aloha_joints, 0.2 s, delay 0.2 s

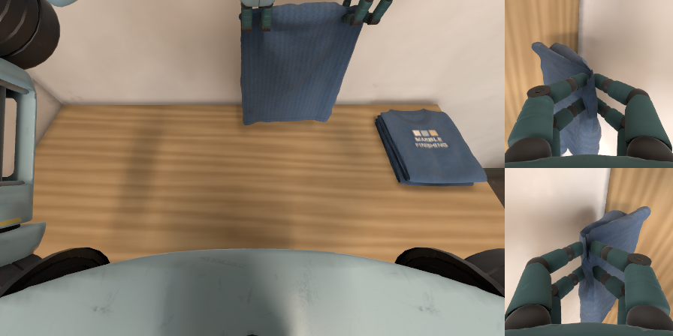R joints 130 44 -114 88 -81 69 36, 615 -225 433, 54 5 -84, -84 -8 -54, 3, tips 18 -11 128, 19 8 128, -19 10 129, -19 -8 129. L joints 118 7 -96 71 87 -85 -112, 593 -4 431, 53 5 -84, 84 8 54, 0, tips 18 8 128, 19 -8 128, -19 -9 128, -19 10 129. Torso joints 755. Base. Head 0 62. Camera 119 -1 636, 47 0 -88, 0 -100 0
[2.059, 0.127, -1.678, 1.235, 1.513, -1.481, -1.948, 0.00, 0.018, 0.008, 0.128, 0.019, -0.008, 0.128, -0.019, -0.009, 0.128, -0.019, 0.010, 0.129, 2.265, 0.763, -1.987, 1.528, -1.422, 1.209, 0.634, 0.03, 0.018, -0.011, 0.128, 0.019, 0.008, 0.128, -0.019, 0.010, 0.129, -0.019, -0.008, 0.129, 0.755, 0.000, 0.000, 0.000, 0.000, 1.081]

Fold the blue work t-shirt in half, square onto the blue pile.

[2.025, 0.106, -1.675, 1.144, 1.477, -1.401, -2.086, 0.00, 0.019, -0.016, 0.112, 0.019, 0.028, 0.099, -0.019, 0.028, 0.099, -0.019, -0.029, 0.098, 2.290, 0.735, -2.038, 1.522, -1.461, 1.183, 0.742, 0.00, 0.019, 0.014, 0.113, 0.019, -0.028, 0.099, -0.019, -0.028, 0.099, -0.019, 0.029, 0.099, 0.755, 0.000, 0.000, 0.000, -0.002, 1.079]
